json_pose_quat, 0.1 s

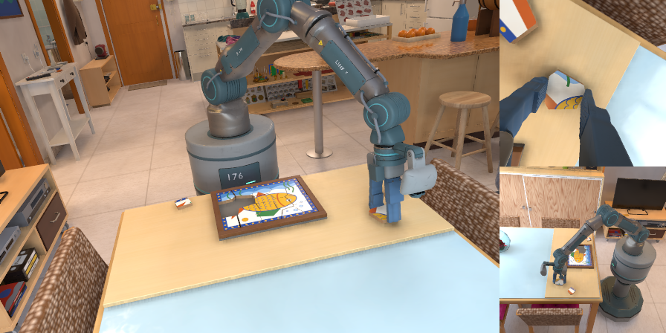R 652 294 780, 17 2 -99, 98 8 17, 57. Base. Camera 1309 -118 1295, -89 12 -43, 19 98 -11
{"arm": {"position": [0.652, 0.294, 0.780], "rotation": [0.057, 0.674, 0.734, 0.064], "gripper": 0.057}, "base": [0.000, 0.000, 0.000]}

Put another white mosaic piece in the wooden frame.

{"arm": {"position": [0.652, 0.293, 0.792], "gripper": 0.052}}
